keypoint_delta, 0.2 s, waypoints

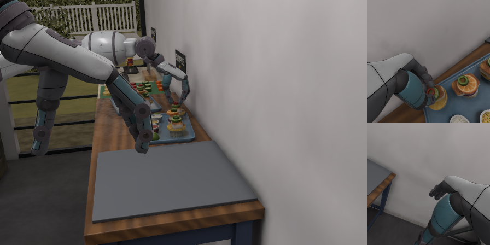R -139 185 466, 1 100 0, 100 -1 9, 119, tips 21 -14 152, 30 130 154, 6 130 155. L -46 400 1454, -1 100 0, -100 -1 -9, 16, tips 22 -37 153, 34 -74 155, 9 -74 154. Camera 496, -1 33 94, 100 3 0

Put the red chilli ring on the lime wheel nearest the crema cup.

R500500500t500500500i500500500m500500500 L500500500496501499505501500t500500500i500499500m500499500
